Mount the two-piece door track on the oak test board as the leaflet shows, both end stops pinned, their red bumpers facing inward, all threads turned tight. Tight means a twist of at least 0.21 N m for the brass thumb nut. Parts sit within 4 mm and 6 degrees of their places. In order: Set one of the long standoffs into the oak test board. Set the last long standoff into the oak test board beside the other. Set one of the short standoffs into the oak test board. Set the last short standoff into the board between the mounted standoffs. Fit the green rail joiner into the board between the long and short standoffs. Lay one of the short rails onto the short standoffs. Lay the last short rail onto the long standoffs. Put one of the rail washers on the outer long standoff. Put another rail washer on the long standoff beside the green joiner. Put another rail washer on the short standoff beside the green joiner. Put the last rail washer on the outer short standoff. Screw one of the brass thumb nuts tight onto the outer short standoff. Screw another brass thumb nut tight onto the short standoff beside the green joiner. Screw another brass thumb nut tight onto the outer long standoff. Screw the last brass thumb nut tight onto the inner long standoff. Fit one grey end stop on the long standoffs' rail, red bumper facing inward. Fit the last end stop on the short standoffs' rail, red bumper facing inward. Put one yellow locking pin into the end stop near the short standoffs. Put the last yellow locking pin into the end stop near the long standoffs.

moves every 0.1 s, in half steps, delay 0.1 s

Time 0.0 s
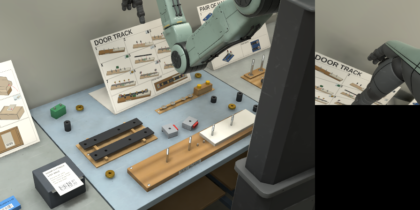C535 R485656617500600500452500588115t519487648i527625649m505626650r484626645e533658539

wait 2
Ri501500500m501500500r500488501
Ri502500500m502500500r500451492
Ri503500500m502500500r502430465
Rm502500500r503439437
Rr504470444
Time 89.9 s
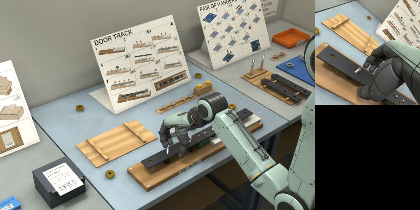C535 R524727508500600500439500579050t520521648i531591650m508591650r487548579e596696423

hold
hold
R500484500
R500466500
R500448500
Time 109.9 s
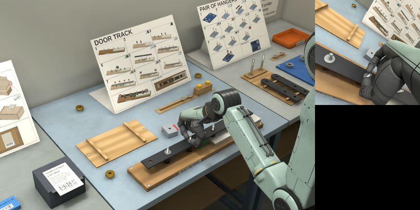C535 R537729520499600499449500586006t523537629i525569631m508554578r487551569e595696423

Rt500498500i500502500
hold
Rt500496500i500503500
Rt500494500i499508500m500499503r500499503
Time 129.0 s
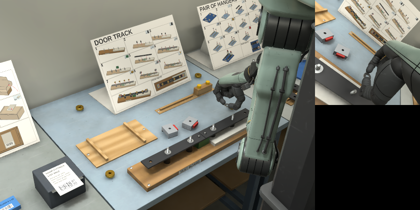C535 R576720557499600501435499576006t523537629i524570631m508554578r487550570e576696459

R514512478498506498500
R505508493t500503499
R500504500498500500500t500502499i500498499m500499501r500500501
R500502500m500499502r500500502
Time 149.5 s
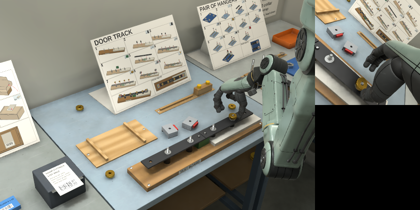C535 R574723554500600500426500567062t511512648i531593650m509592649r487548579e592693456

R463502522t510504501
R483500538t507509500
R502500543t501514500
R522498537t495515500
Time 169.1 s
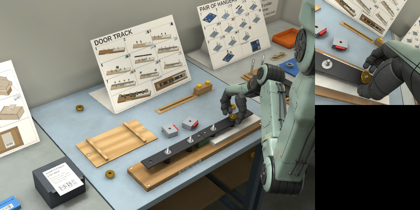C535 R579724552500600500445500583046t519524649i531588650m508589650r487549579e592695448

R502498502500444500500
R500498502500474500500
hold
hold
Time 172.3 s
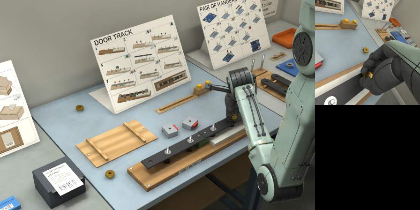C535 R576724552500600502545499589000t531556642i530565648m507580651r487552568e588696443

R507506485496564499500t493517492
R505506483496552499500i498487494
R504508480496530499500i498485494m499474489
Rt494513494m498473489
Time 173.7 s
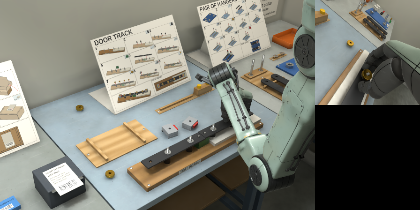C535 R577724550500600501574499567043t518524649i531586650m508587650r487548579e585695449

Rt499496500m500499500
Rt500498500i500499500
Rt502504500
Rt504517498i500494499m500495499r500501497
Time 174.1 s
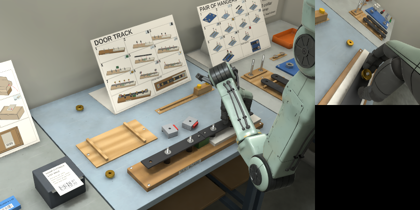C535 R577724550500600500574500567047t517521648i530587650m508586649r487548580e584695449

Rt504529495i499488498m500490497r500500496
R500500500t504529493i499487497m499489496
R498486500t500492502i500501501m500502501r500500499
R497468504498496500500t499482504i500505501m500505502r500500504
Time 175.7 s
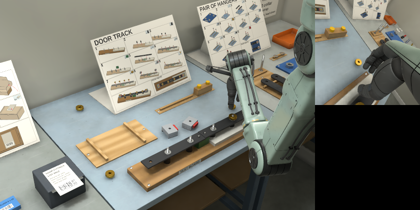C535 R582722573500600499534501594042t519526648i531586649m508587650r487548580e587691464

R519540573504456501500
R517538562504462501500
R510532543502474500500
R505522525502486500500
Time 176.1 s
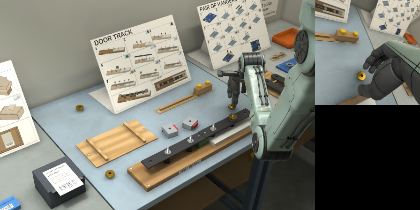C535 R586731588501600499503501600042t519526648i531586649m508587650r487548580e590687474

R502512511502494500500
hold
hold
R502510500502500500500
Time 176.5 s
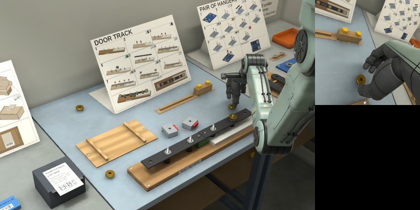C535 R586733590500600500499500600042t519526648i531586649m508587650r487548580e591687475

R502520500
R500524500
R500522500
R500518500
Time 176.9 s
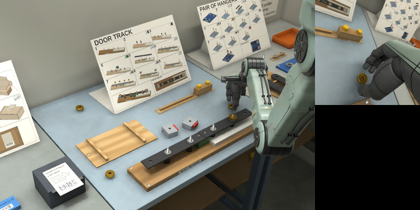C535 R587737591500600500499500600042t519526648i531586649m508587650r487548580e591687475

R500514500
hold
hold
R500500500
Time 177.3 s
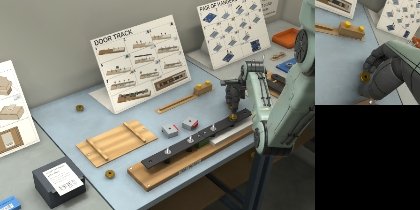C535 R587740591500600500499500600042t519526648i531586649m508587650r487548580e591687474

hold
Rt500501500m500499500
Rt500504500i500497500m500496500
hold
Rt500504500m500496500
Rt500504500i500497500m500496500
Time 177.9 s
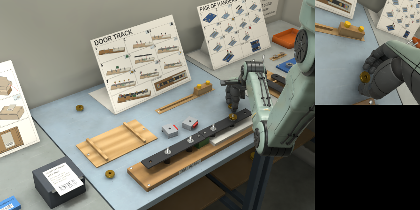C535 R587740591500600500499500600035t519529649i531583649m508583650r487548580e591687474

Rt500504500m500496500
Rt500504500i500497500m500496500
Rt500504500i500497500m500496500
Rt500504500m500496500
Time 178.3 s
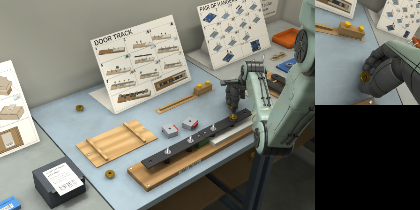C535 R587740591500600500499500600026t519534649i531580649m508578650r487548580e591687474

Rt500504500i500497500m500496500
Rt500499500i500497501m500501500
Rm500501500
Ri500496500
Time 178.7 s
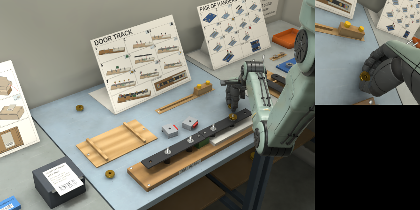C535 R587740591500600500499500600025t519533649i531577650m508578650r487548580e591687474

Rt501507498i500499499m500496499r500500499
Rt501515497i499495498m499493498r500500497
Rt501514497i499496499r500500496
R498496500t501514497i499494499m500493498
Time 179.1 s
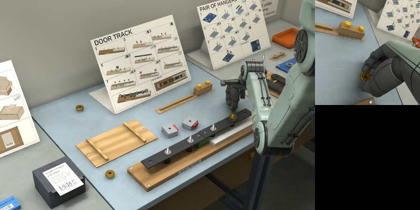C535 R587740591500600500499500600021t520536648i531577650m508576650r487548577e591687474

R498484498t501515496i499492498m500492497r500500496
R499466496500498502500t501516495i499491497m500491496
R493446482500488502500t501518495i499490497m499490496r500500497
R484432467500474500500t501520494i499490497m500489496r500501497
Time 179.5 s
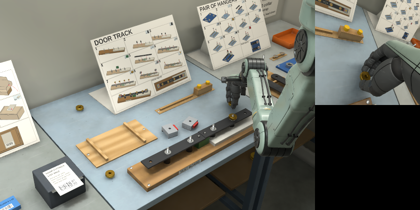C535 R586733589499600500495500600020t520537648i531576650m508576649r487548573e591688473

R471434446500460500500t501522493i498489497m500489496r500501497
R464446430500452500500t501525492i498488496m500488495r500501497
R461458424500446500500r500501497
R461468424498444502500
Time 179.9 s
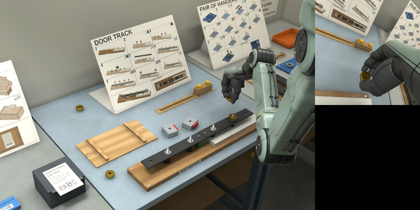C535 R579720575500600502462498592020t519537649i531576650m508575650r487550570e592690467

R463474424498444502500m499487495r500501498
R463476424498446500500
R462476422498446500500
R459476423496444501500
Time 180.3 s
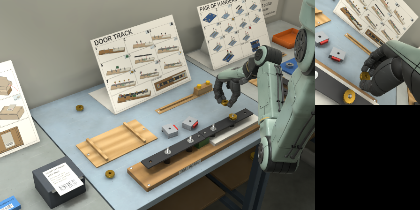C535 R571714558500600502428499569019t519537649i531576650m508575650r487551568e592692461

R459478423496444501500
R461482424498446502500
R464496428498448502500
R467510437498454500500
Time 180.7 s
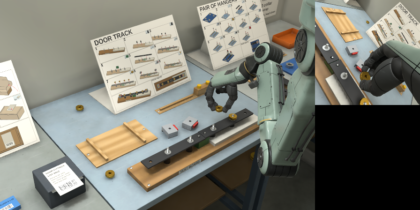C535 R562711542500600502406499535019t519537649i531576650m508575650r487551568e591693459

R477524457498470500500
R489532480496486501500
R497522493498494502500t502525492r499501500
hold
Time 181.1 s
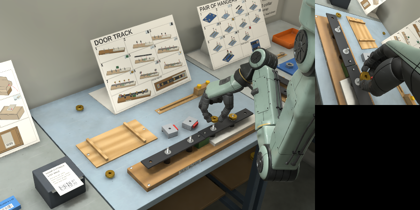C535 R559716536500600501402499520019t519537649i531576650m508575650r487551568e590694456

hold
hold
hold
hold
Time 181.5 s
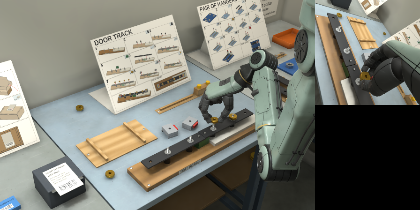C535 R559716536499600501402499520019t519537649i531576650m508575650r486552568e590694456

R500506500498500500500
R500512500
R500514502
R500514500
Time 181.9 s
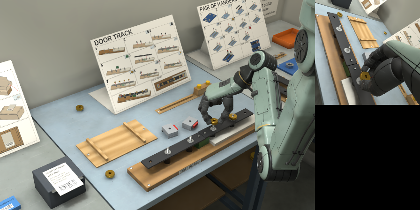C535 R559718536500600500402500520019t519537649i531576650m508575650r486552568e590694456

R500514500
R500516500
R498516498
R498510498500504500500
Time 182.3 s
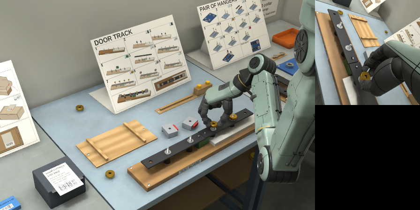C535 R559722536500600500402500520019t519537649i531575650m508575650r486552568e590694454

R498506500500524498500
R498502500500548498500
R498500498500566500500
R498500498500570500500
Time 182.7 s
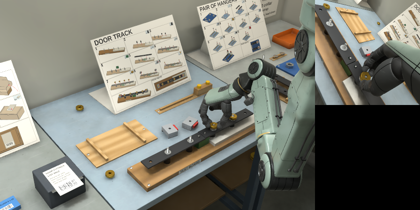C535 R559722536500600499413501550019t519537649i531575649m508575650r486552568e590695445

R498500498502546500500
R500500500502518500500
R500500500
hold
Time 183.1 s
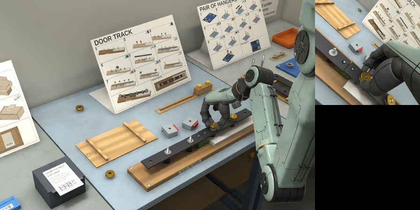C535 R559722536500600500426500567019t518537649i531575649m508575650r486552568e590696439

Rt503519494i498492498m500490496
R498500502t501507499i499497500m500497499
R496500501t500499500i500501500m500501500
R495500503
R495502505m500501500
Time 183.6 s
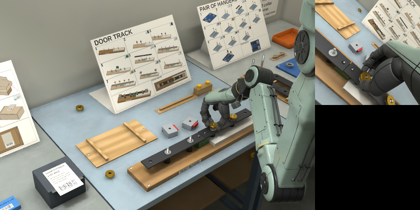C535 R559722536500600500426500567023t518534649i531575650m508576650r486552568e590696440

R495502505t500501499i500502500m500501500
R495500505t500500499i500504500m500503500
R495500505t501497499i500507500m500507500r500499503
R495502505t501494499i500510500m500510500r500499506
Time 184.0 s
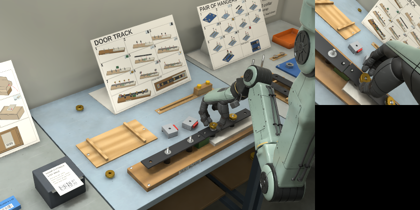C535 R558722537500600500426500567029t518530649i531578649m508578650r486552568e590696441

R497502506t502491499i500512500m500511500r500499506
R497500504t502489499i500511500m500510500r500499507
R495500503t501492500i500506501r501499505
R495500503t500498501r501498505
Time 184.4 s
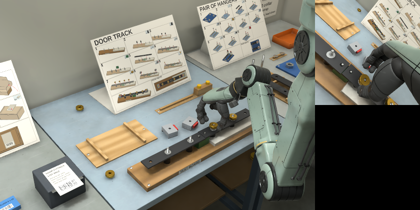C535 R557723538500600500426500567053t520519648i531592649m508591650r486550576e590696441

R497500504
R497502504
R497502504t500502500
R497500504
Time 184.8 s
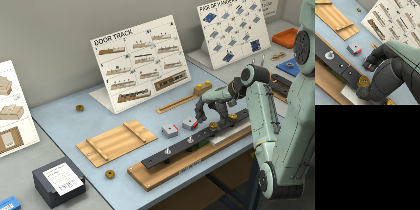C535 R557723538500600500426500567055t520519649i531593650m508593650r487548579e589696442

hold
hold
R480500496t499502500
R460500497
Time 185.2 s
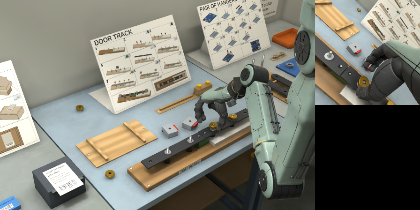C535 R556723539500600500426500567056t520518649i531593650m508593650r487548579e589696442

R456500508t501505500
R463500524t501509500
R483500538t499512499
R502500545t496512499
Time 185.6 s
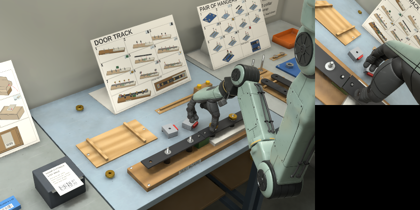C535 R548723540500600500426501567058t524515649i531593650m508593650r487548579e588695446

R524500537t492509499
R541500522t489504499
R543502496500498500500t491498500
R533502476t494494500
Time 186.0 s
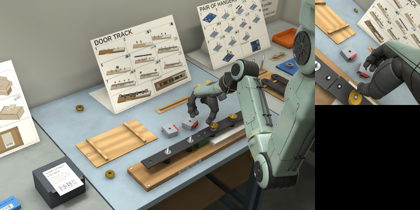C535 R553723547500600500426500567044t519530648i531593650m508593650r487548579e589695449

R515502464t498491501
R497502459t502489501
R478502465t506490501
R463502479t511495501
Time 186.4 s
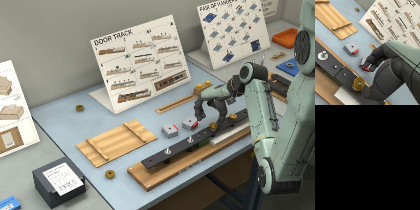C535 R556723540500600500426500567055t508518647i531593650m508593650r487548579e589696443

R457500500t513501501
R460500521t511508501
R481502537t506512500
R502500543t501513500
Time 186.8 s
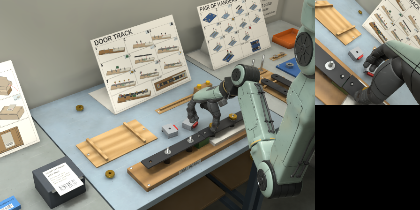C535 R548723541500600499426501567062t525511649i531593650m508593650r487548579e588695446

R524500535t495510500
R538500523t493507500
R543502500t490500500
R537502478t488492501
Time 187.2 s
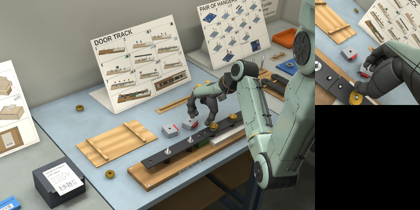C535 R552723547500600500426500567041t528532647i531593650m508593650r487548579e588695450

R519504461t489485502
R502506454t493480503
R481506460t501477503
R464506473t507481502
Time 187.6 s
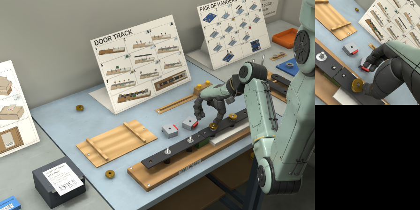C535 R556723541500600500426500567050t506523647i531593650m508593650r487548579e589696443

R456502498t512493501
R462502519t513502501
R479502535t511510501
R502500543t505516500
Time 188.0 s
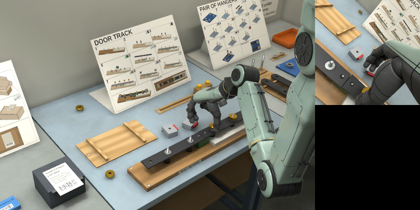C535 R548724541501600499426501567072t522502649i531593650m508593650r487548579e588695446

R522500537t497519500
R536500525t491517499
R541500508t485517500
R540500491t477515500
